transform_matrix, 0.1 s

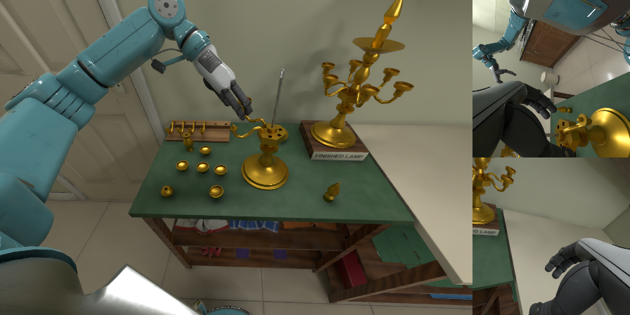R 455 -332 295, 5 12 -99, 91 -41 0, 52, tips 15 13 124, 24 80 125, 6 80 125. L 529 207 260, 38 -26 -89, 48 88 -6, 59, tips 15 -10 125, 24 -84 126, 7 -84 125. Base. Camera 171 34 489, 63 30 -72, 43 -90 0
right matrix: 0.406 0.912 0.053 0.455 0.904 -0.410 0.122 -0.332 0.133 -0.002 -0.991 0.295; gripper: 0.052; thumb: 0.015 0.013 0.124; index: 0.024 0.080 0.125; middle: 0.006 0.080 0.125
left matrix: -0.794 0.476 0.377 0.529 0.402 0.877 -0.261 0.207 -0.455 -0.056 -0.889 0.260; gripper: 0.059; thumb: 0.015 -0.010 0.125; index: 0.024 -0.084 0.126; middle: 0.007 -0.084 0.125
base: 0.000 0.000 0.000

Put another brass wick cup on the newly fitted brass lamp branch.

right matrix: 0.407 0.912 0.053 0.454 0.904 -0.410 0.122 -0.332 0.133 -0.002 -0.991 0.295; index: 0.024 0.081 0.125
left matrix: -0.875 0.330 0.356 0.525 0.283 0.942 -0.177 0.222 -0.394 -0.054 -0.918 0.262; gripper: 0.060; thumb: 0.015 -0.009 0.125; index: 0.024 -0.085 0.126; middle: 0.007 -0.085 0.126
